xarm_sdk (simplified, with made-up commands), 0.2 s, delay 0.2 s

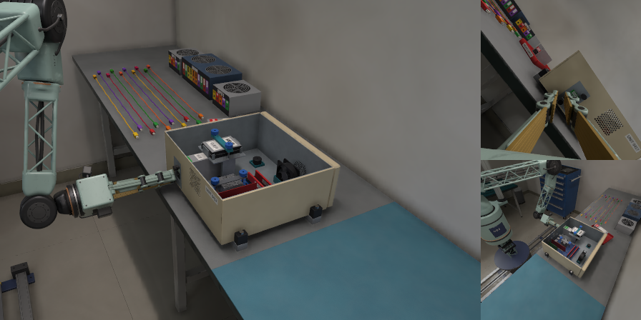R 604 394 842, 100 0 0, 0 -69 72, 19. Base. Camera 282 -554 1512, 44 73 -52, 87 -49 5
arm.set_servo_cartesian([603.8, 394.1, 841.9, 90.1, -43.7, 89.6])
arm.set_gripper_position(90)
base.move(0.0, 0.0, 0.0)

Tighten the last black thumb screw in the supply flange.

arm.set_servo_cartesian([603.4, 389.6, 845.0, 91.8, -72.5, 88.0])
arm.set_gripper_position(42)
base.move(0.0, 0.1, 0.0)
